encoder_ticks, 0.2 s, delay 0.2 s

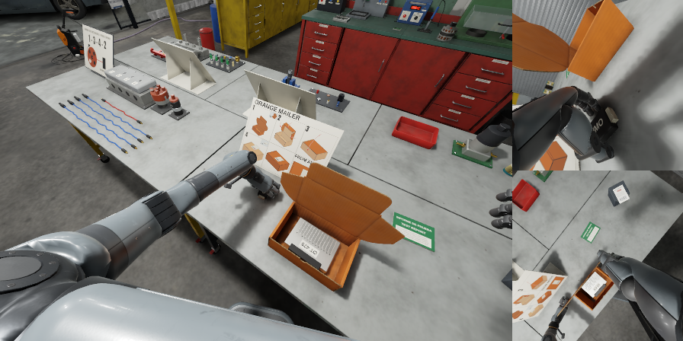R joints -23 80 60 141 114 -99 158, 387 -297 528, 43 71 -56, -11 -57 -81, 28, tips 57 103 74, 33 143 96, 6 153 101, -22 144 97. L joints 37 19 -41 54 81 -57 -104, 601 68 21, 33 -11 -94, 31 95 0, 68, tips 17 -5 124, 27 -89 125, 6 -89 125, -16 -89 121. Torso joints 876. Base. Camera 124 15 765, 61 12 -78, 19 -98 0
1786,2957,2730,3656,3344,927,3841,28,57,103,74,33,143,96,6,153,101,-22,144,97,2474,2264,1585,2667,2968,1405,861,68,17,-5,124,27,-89,125,6,-89,125,-16,-89,121,876,0,0,2048

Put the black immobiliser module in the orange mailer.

1786,2957,2730,3657,3344,927,3841,28,57,103,74,33,143,97,6,153,101,-22,144,98,2474,2264,1585,2668,2967,1405,862,41,17,-18,124,26,-75,125,6,-74,125,-15,-74,121,876,0,0,2048
